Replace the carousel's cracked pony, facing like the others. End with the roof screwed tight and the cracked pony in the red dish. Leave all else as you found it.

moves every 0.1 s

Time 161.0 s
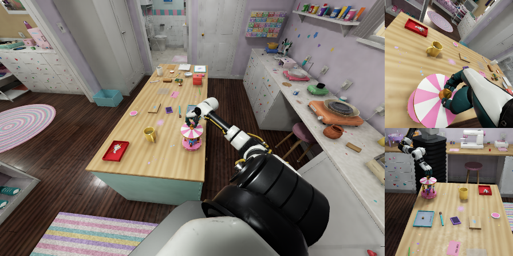C547 R499652397500600500421501561019t515528624i523563625m506562625r490540562l479540556e560609316 E456547

R499501499501546500500r500500497l500500498
R500501499500549500500
R500501500500554500500t501516495i499491497r500501497l500501498
R500501500500558499500
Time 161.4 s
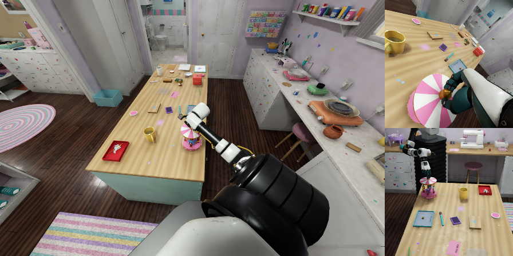C547 R499652397499600499481500598019t515528624i524563625m506562625r490541559l479540553e551620308 E456547

R500500499500559499500
R500500499500559499500t500517495m500492497r500501498l500501498
R500500499500559499500
R500500499500558498500
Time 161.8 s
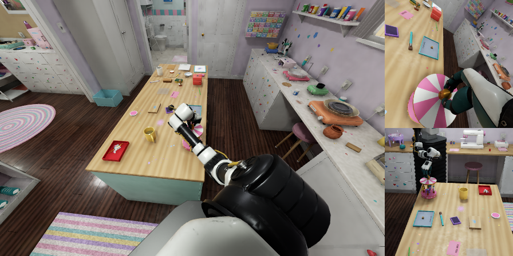C547 R499652397499600500560501580019t514528624i524562625m506561625r490542556l478542551e526624307 E456547

R500500499500559499500r499501499
R500500499500557499500
R500500499500554499500
R500500499499547499500
